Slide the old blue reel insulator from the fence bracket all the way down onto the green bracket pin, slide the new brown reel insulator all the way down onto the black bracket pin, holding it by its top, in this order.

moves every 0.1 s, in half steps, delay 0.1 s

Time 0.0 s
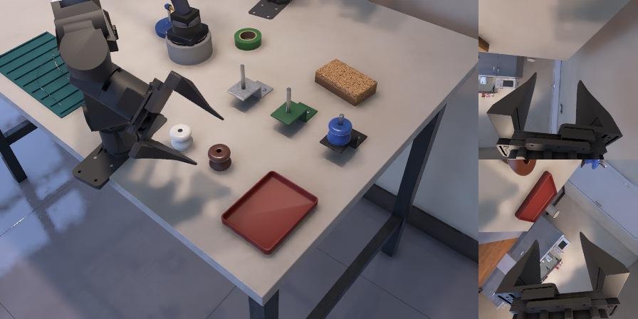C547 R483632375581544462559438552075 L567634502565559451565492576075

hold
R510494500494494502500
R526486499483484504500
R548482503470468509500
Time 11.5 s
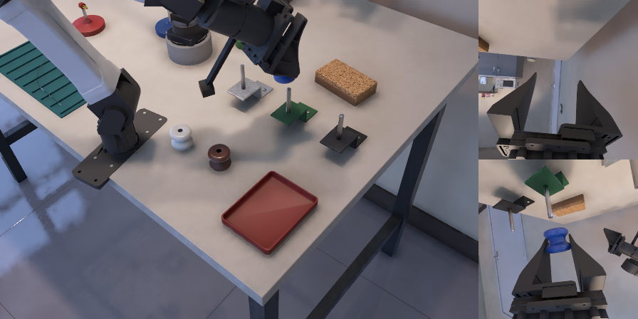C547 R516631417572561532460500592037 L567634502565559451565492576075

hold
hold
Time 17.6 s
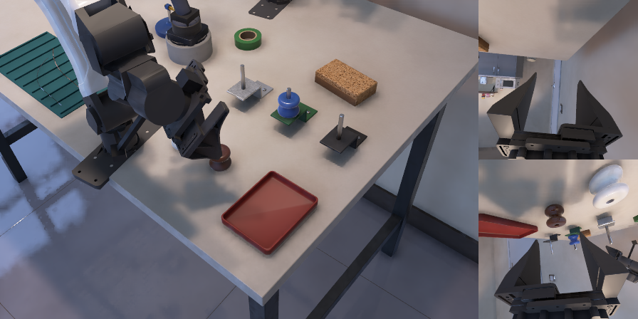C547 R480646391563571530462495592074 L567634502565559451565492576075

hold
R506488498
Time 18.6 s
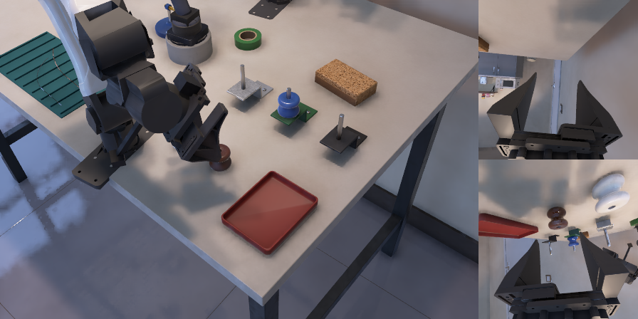C547 R481647391563571531458497591074 L567634502565559451565492576075

R534556501493508507500
R535550495492510503500
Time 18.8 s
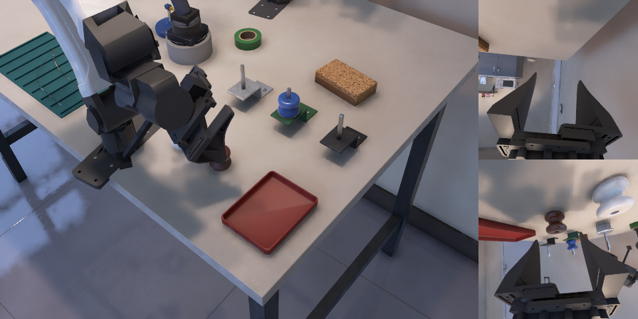C547 R482651393561573532457497590074 L567634502565559451565492576075

R530544494494510502500
R519540499497506502500
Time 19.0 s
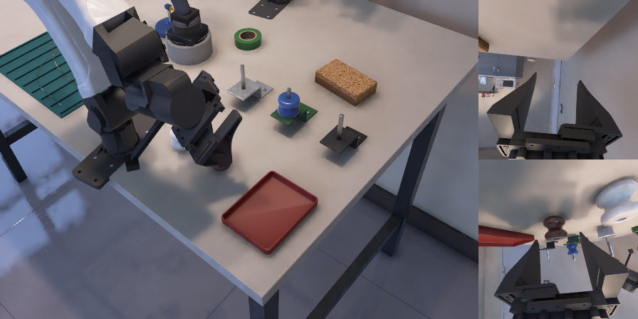C547 R484654393560574531457497590074 L567634502565559451565492576075

R511530502
R506522501499504503500
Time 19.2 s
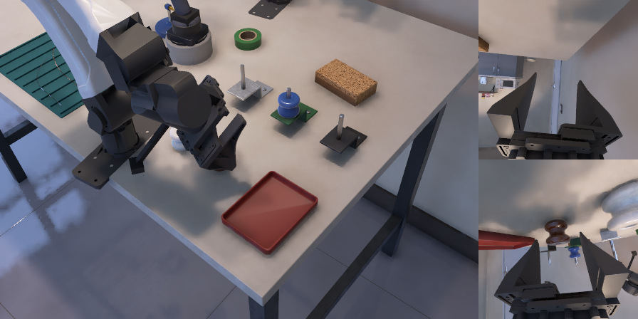C547 R486656393561574530458498591074 L567634502565559451565492576075

hold
R501510497499504503460
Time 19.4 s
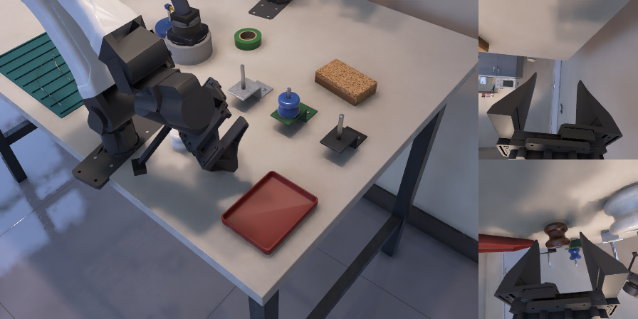C547 R486657394560574530458498591074 L567634502565559451565492576075

R499510498499502503460
R497510499499502503460
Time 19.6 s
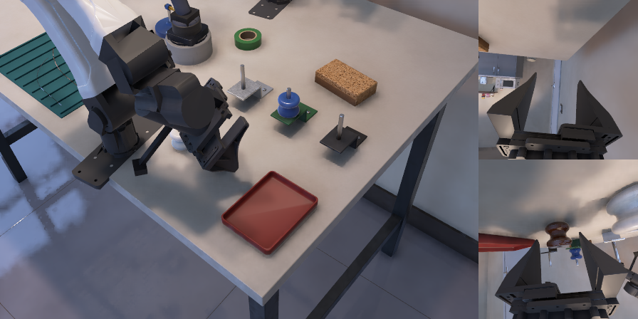C547 R487657393561574529459498591061 L567634502565559451565492576075

R497510502499502503460
R497510502499502503490
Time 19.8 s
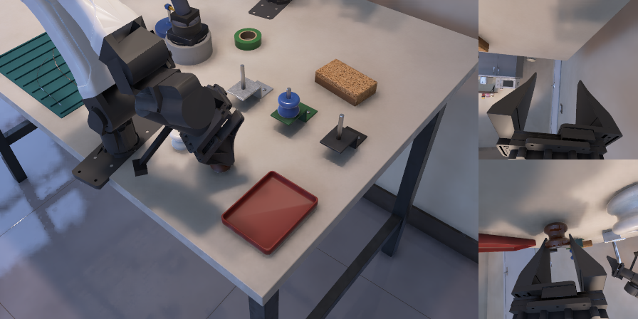C547 R487657393561574529459498591038 L567634502565559451565492576075

R497510502499502503490
R497510502499500503490
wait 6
R501500497496500498500
R505488494494500495500
R508478497496502498500
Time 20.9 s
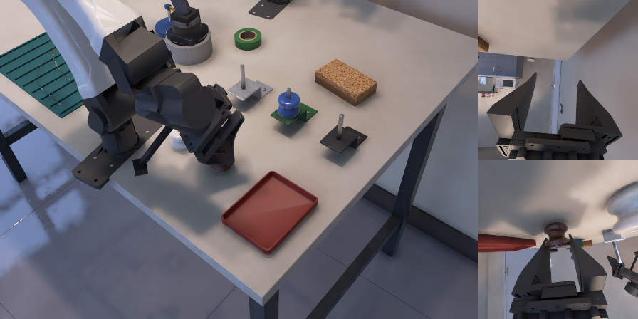C547 R487657393561574529459498591038 L567634502565559451565492576075

R510464500501502504500
R517444503503506508500
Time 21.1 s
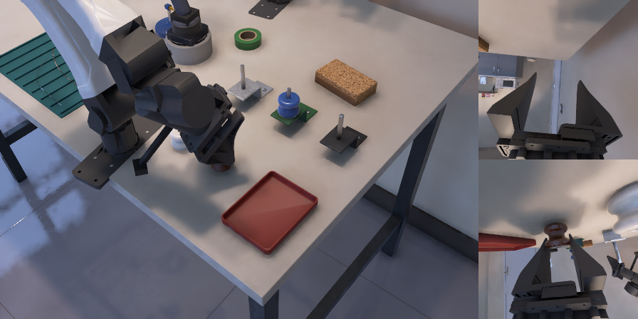C547 R487657393562573529459499591038 L567634502565559451565492576075

R533422502503508508500
R563402493497512499500
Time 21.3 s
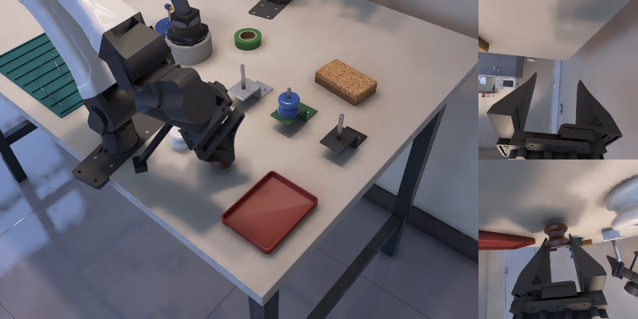C547 R487655394561574529459498591038 L567634502565559451565492576075

R591394488494514495500
R612398491494516492500
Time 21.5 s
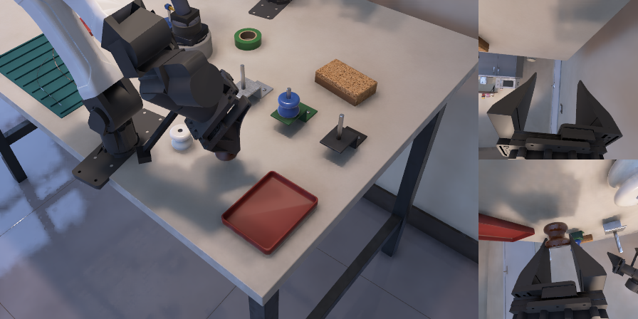C547 R491648393561574528459499591038 L567634502565559451565492576075

R630406495496518491500
R643416499496518491500
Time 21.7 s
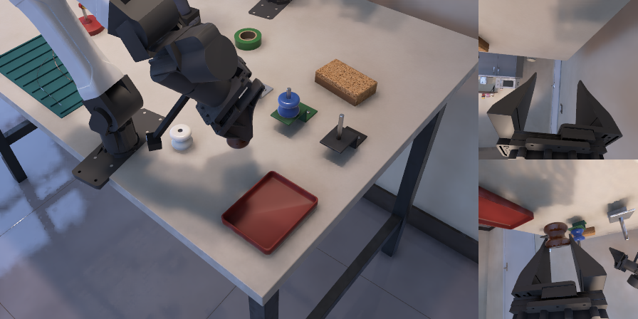C547 R497641393562573527460500592038 L567634502565559451565492576075

R652424505496518488500
R657428506498518487500
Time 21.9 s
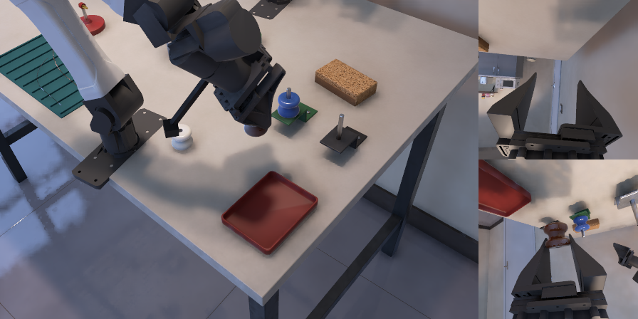C547 R505636394563573526461501592038 L567634502565559451565492576075

R657434506
R652442505500516486500
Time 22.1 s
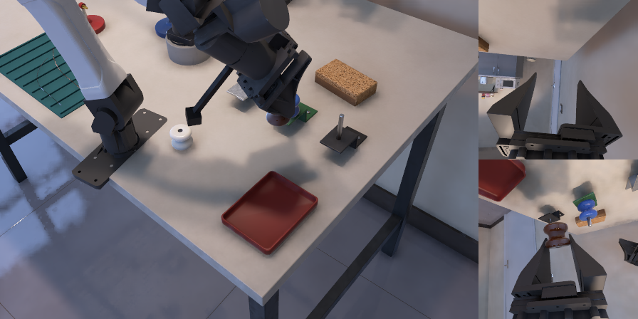C547 R515632395564573525463502593038 L567634502565559451565492576075

R642454505500514486500
R617472504500510486500
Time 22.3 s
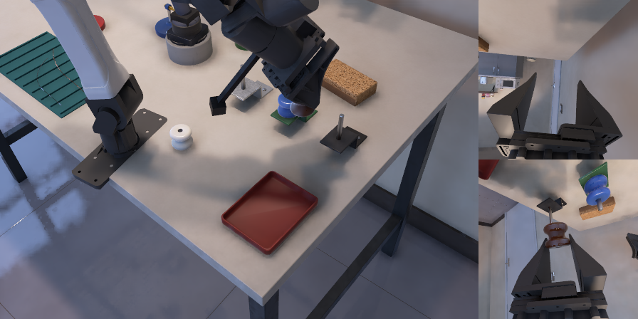C547 R525629396566572523465502593038 L567634502565559451565492576075

R589490506
R555516506501506494500
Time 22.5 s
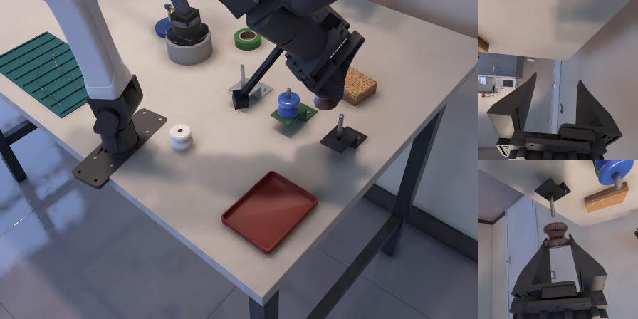C547 R533627397567570522466502594038 L567634502565559451565492576075

R526532506502504499500
R515528504501504502500
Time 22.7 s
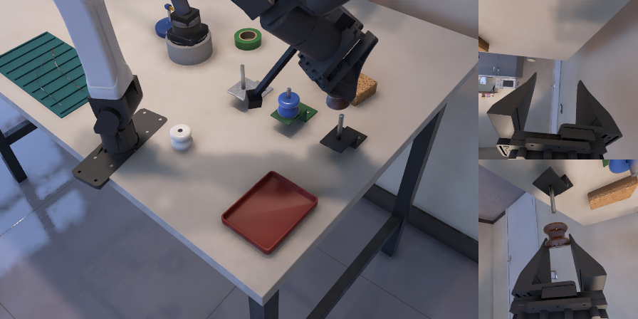C547 R537628397568570522467502594038 L567634502565559451565492576075

hold
hold
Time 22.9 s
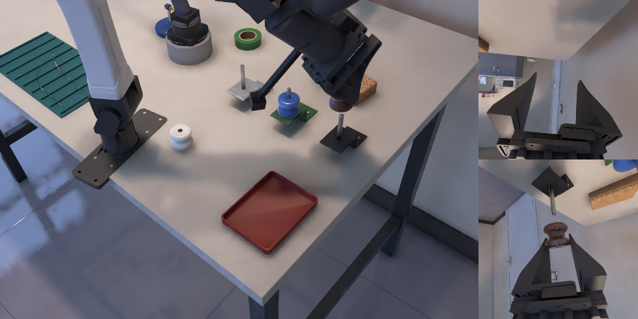C547 R538629398568570522468502595038 L567634502565559451565492576075

R505518504
R505516504500502500500
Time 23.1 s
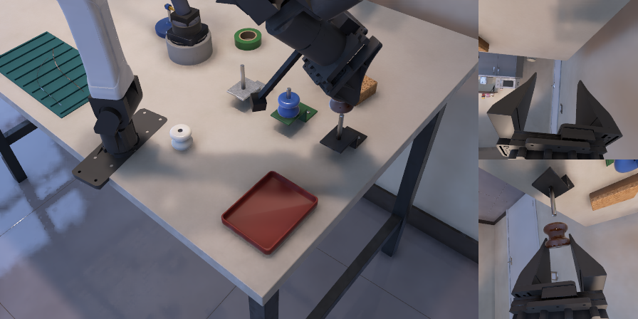C547 R538630397568570522468502595038 L567634502565559451565492576075

hold
hold
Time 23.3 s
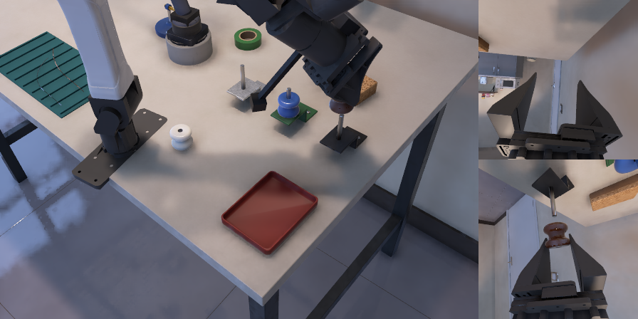C547 R538630397568570521468502595038 L567634502565559451565492576075

hold
hold
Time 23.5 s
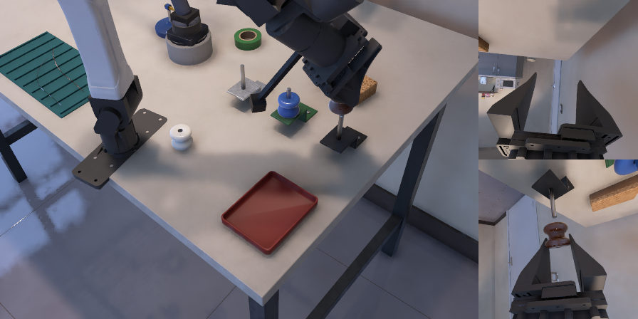C547 R538631398568571521468502595038 L567634502565559451565492576075

hold
hold
R504510502
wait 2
R505518504505504504500
R505524504507504507500
R505530504508506509500
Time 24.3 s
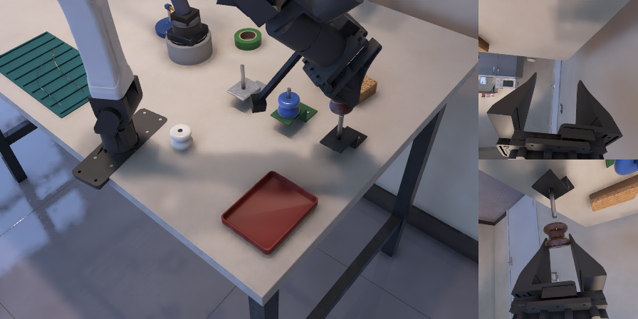C547 R538631398568570521468502595038 L567634502565559451565492576075

R505530504507504510500
R507526503
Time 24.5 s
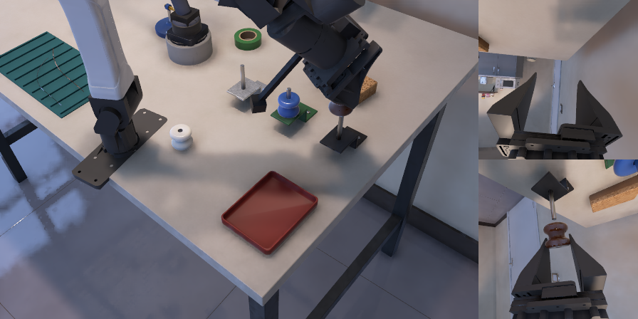C547 R538632398567571522469500595038 L567634502565559451565492576075

R507520503503500505500
R506518501
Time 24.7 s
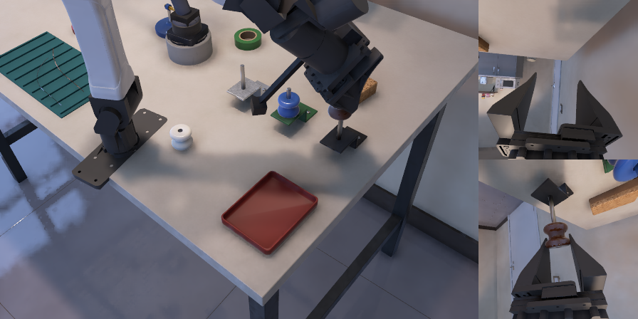C547 R538634398565573522470498595038 L567634502565559451565492576075

R506518501502500503500
R504526502502500506500
R504530502503500508500
R504532502
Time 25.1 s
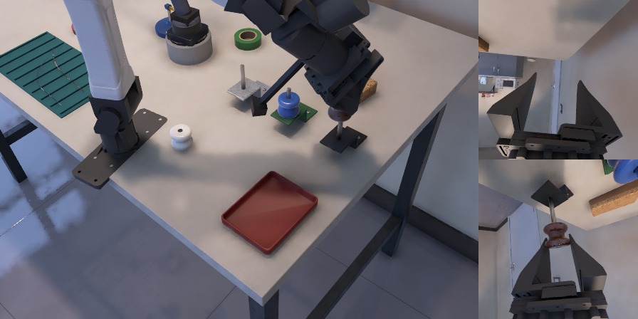C547 R538635398565573522470498595038 L567634502565559451565492576075

hold
hold
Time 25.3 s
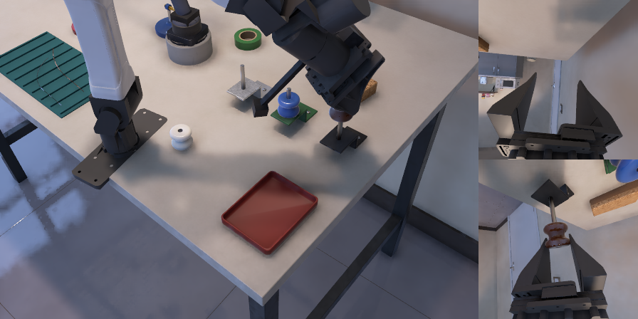C547 R539635398565573522470498595038 L567634502565559451565492576075

hold
R499524503501500502500
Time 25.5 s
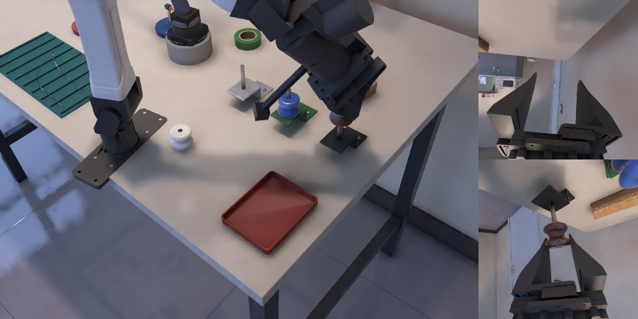C547 R539637398563574522470497595038 L567634502565559451565492576075

R502538503501502497500
R507556503499502496500
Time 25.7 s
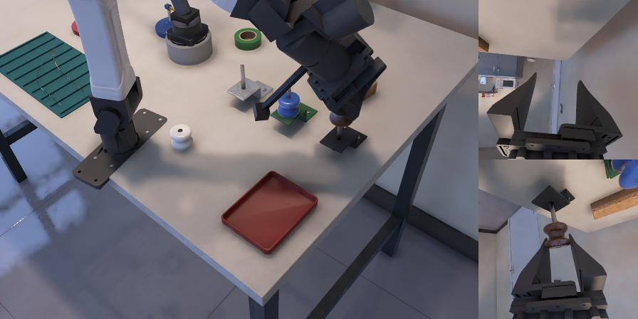C547 R539638398563574522470497595038 L567634502565559451565492576075

R509570503
R510568500499500496500
